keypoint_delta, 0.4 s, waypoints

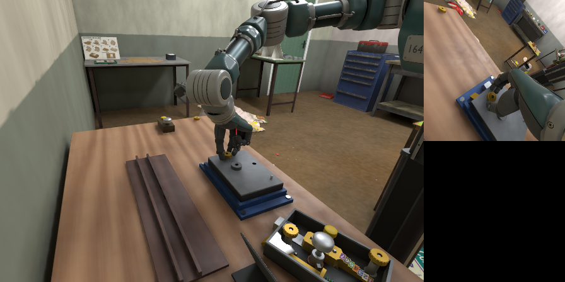R 55 301 536, 0 100 0, 64 0 77, 27, tips 15 25 124, 23 68 125, 6 67 126, -10 40 66, -21 39 60. Base. Camera 361, 2 45 89, 100 -4 0

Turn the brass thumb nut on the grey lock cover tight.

R499501500504499505498500494t500500500i500494500m500494500r500500500l500500500 B500500500
